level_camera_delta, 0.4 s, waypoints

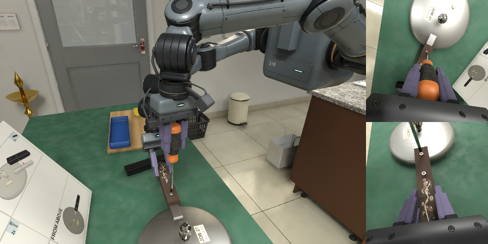R -61 444 539, 21 71 -67, -95 0 -30, 33. L -24 286 447, -5 100 -2, -85 -5 -53, 30. Base. Camera 499, 0 45 89, 100 0 0

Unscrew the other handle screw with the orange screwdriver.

R500500500500500500467 L498500500495601497471 B500500500
